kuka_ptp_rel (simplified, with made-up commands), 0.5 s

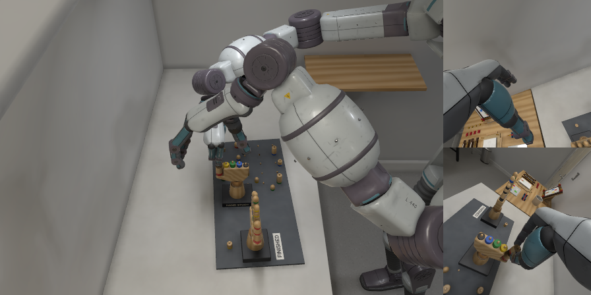R joints 78 37 -72 76 101 -64 -52, 770 -127 214, 1 0 -100, 16 99 0, 5, tips 21 40 153, 24 76 155, 9 55 79. L joints 87 33 -42 90 49 -101 35, 805 205 569, 0 0 -100, -100 0 0, 119, tips 22 14 152, 30 -130 154, 6 -130 154. Torso joints 554. Base. Camera 841 861 1215, -6 -72 -69, -99 14 -5

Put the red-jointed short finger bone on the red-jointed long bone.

R: PTP_REL {A1 -0.49, A2 -0.21, A3 0.03, A4 -0.46, A5 -0.14, A6 0.27, A7 -0.48}
R: GRIP(0.0)
R: SET_thumb({thumb_x 1.1, thumb_y -0.5, thumb_z 0.8})
R: SET_middle({middle_x 0.0, middle_y 1.0, middle_z -1.2})
L: PTP_REL {A1 0.00, A2 -0.01, A3 -0.01, A4 -0.07, A5 -0.01, A6 0.03, A7 -0.03}
